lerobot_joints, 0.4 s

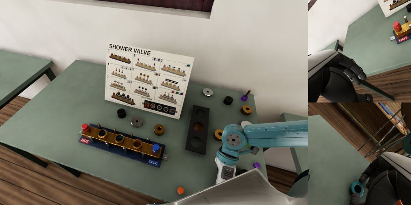R joints 25 71 -74 119 85 -65 -107, 141 -284 3, 0 0 -100, -82 58 0, 14, tips 17 25 107, 17 64 108, 6 44 74. L joints -24 52 28 132 55 -72 10, 346 393 179, 0 0 -100, -99 15 0, 29, tips 15 -25 124, 24 -69 125, 7 -69 126. Torso joints 409. Base. Head -19 50. Camera 110 -24 621, 61 -20 -77, -32 -95 0
{"right_j1.pos": 25.2, "right_j2.pos": 70.8, "right_j3.pos": -74.0, "right_j4.pos": 118.9, "right_j5.pos": 85.4, "right_j6.pos": -64.6, "right_j7.pos": -106.9, "right_grip.pos": 14, "right_thumb_x.pos": 17.0, "right_thumb_y.pos": 25.4, "right_thumb_z.pos": 106.8, "right_index_x.pos": 17.5, "right_index_y.pos": 64.3, "right_index_z.pos": 108.2, "right_middle_x.pos": 6.3, "right_middle_y.pos": 43.9, "right_middle_z.pos": 74.0, "left_j1.pos": -24.0, "left_j2.pos": 51.7, "left_j3.pos": 28.4, "left_j4.pos": 131.9, "left_j5.pos": 54.6, "left_j6.pos": -72.0, "left_j7.pos": 10.3, "left_grip.pos": 31, "left_thumb_x.pos": 15.1, "left_thumb_y.pos": -24.7, "left_thumb_z.pos": 124.2, "left_index_x.pos": 24.1, "left_index_y.pos": -68.9, "left_index_z.pos": 125.4, "left_middle_x.pos": 6.7, "left_middle_y.pos": -69.2, "left_middle_z.pos": 125.6, "t1.pos": 409.1, "forward.pos": 0.0, "left.pos": 0.0, "turn_left.pos": 0.0, "pan.pos": -18.6, "tilt.pos": 50.0}

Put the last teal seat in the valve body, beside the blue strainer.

{"right_j1.pos": 25.5, "right_j2.pos": 71.4, "right_j3.pos": -73.7, "right_j4.pos": 119.8, "right_j5.pos": 85.7, "right_j6.pos": -64.9, "right_j7.pos": -106.5, "right_grip.pos": 0, "right_thumb_x.pos": 18.0, "right_thumb_y.pos": 29.1, "right_thumb_z.pos": 105.5, "right_index_x.pos": 18.5, "right_index_y.pos": 59.6, "right_index_z.pos": 105.8, "right_middle_x.pos": 6.3, "right_middle_y.pos": 43.9, "right_middle_z.pos": 69.8, "left_j1.pos": -24.0, "left_j2.pos": 51.7, "left_j3.pos": 28.4, "left_j4.pos": 131.9, "left_j5.pos": 54.6, "left_j6.pos": -72.0, "left_j7.pos": 10.3, "left_grip.pos": 31, "left_thumb_x.pos": 15.3, "left_thumb_y.pos": -24.6, "left_thumb_z.pos": 124.2, "left_index_x.pos": 24.0, "left_index_y.pos": -69.0, "left_index_z.pos": 125.4, "left_middle_x.pos": 6.7, "left_middle_y.pos": -69.2, "left_middle_z.pos": 125.6, "t1.pos": 409.1, "forward.pos": 0.1, "left.pos": -0.1, "turn_left.pos": 0.0, "pan.pos": -18.5, "tilt.pos": 50.0}
